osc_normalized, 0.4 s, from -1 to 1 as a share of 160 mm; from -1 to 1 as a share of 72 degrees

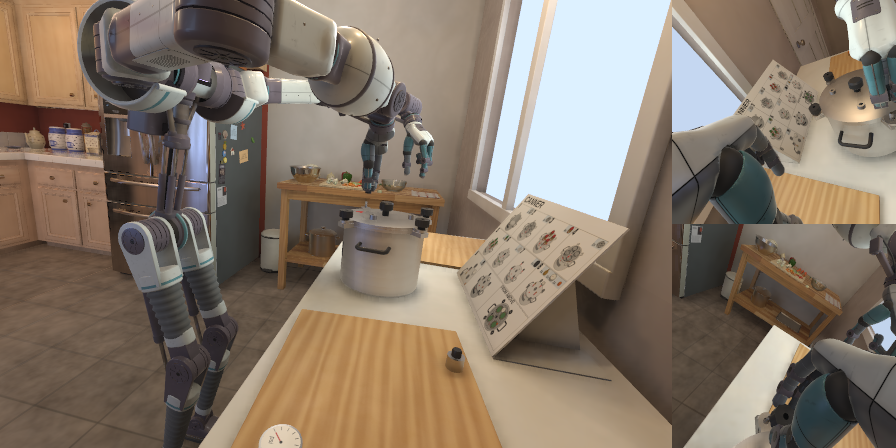R 559 39 1113, -2 -1 -100, 1 100 -1, 22, tips 22 35 153, 34 76 154, 8 79 154. L 691 254 1149, -1 0 -100, -62 78 0, 37, tips 21 -19 154, 21 -97 155, 9 -55 93. Base. Camera 646 -895 1213, -18 96 -24, 98 20 8

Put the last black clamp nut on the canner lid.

[-0.012, 0.059, -0.131, -0.002, 0.001, 0.003, 0.88, 0.000, 0.000, 0.000, 0.000, 0.000, 0.000, 0.000, -0.006, 0.000, 0.000, 0.000, 0.000, 0.000, 0.000, 0.000, 0.39, 0.000, 0.000, 0.000, 0.000, 0.000, 0.000, 0.000, 0.000, 0.000, 0.000, 0.000, 0.000]
